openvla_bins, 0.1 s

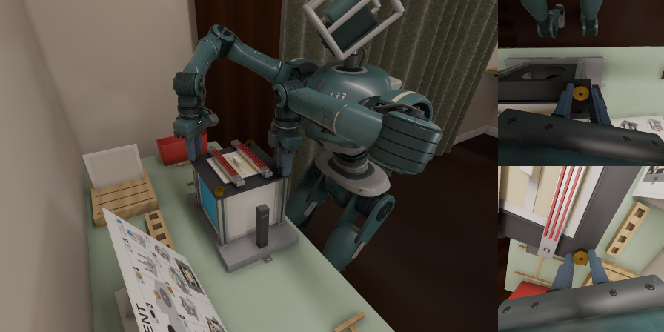R -161 -37 844, -1 84 54, -42 49 -76, 26. L 95 5 779, 0 84 54, 25 52 -82, 26. Base. Camera 626, 0 -84 -54

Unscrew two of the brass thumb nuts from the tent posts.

128 128 128 128 90 105 45 128 128 128 128 90 104 45 128 128 128
